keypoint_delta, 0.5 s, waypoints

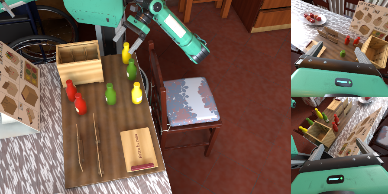R -641 903 1122, 60 64 -47, -63 2 -78, 110. L -76 901 975, -60 57 -56, -59 16 79, 110. Base. Camera 1281, 2 79 61, 100 -2 0

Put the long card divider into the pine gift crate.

R500500500 L500500500500500500500500500 B513493413
